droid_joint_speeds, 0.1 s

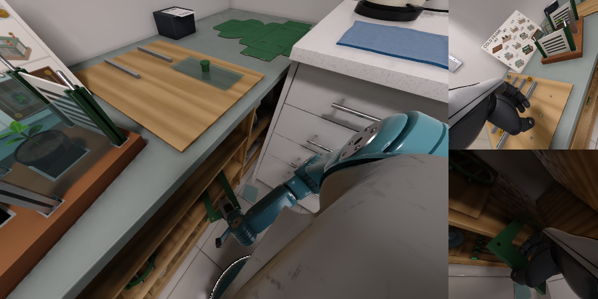R joints 32 34 -79 102 -27 -81 110, 383 -179 336, 3 -3 -100, 91 -41 4, 31, tips 15 24 124, 24 70 126, 7 70 125. L joints 106 116 -35 115 121 -91 -5, 380 458 942, 0 1 -100, -96 29 0, 20, tips 15 -30 124, 24 -65 125, 7 -65 125. Torso joints 21. Base. Head -47 54. Camera 269 -53 1053, 40 -43 -81, -73 -68 0

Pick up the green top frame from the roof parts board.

[-0.25, -0.07, 0.11, 0.15, -0.09, -0.36, 0.24, 0.83, 0.000, 0.000, 0.000, 0.000, 0.000, 0.000, 0.000, 0.000, 0.000, 0.00, 0.00, 0.00, 0.00, 0.00, 0.00, 0.00, 0.79, 0.000, 0.000, 0.000, 0.000, 0.000, 0.000, 0.000, 0.000, 0.000, 0.000, 0.000, 0.000, 0.00, 0.00, 0.00]
